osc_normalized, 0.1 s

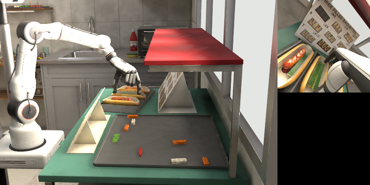R 512 327 64, -1 -9 -100, 98 -20 0, 83, tips 20 -5 177, 21 134 178, 9 64 89, -14 61 79, -31 60 72. Base. Camera 720 -1406 540, -8 96 -27, 100 8 -2

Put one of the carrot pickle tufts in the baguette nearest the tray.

[0.000, 0.000, 0.000, 0.000, 0.000, 0.000, -0.27, 0.000, 0.000, 0.000, 0.000, 0.012, 0.000, 0.000, -0.007, 0.028, 0.004, -0.017, 0.016, 0.005, -0.012, 0.013, 0.000, 0.000, 0.000]
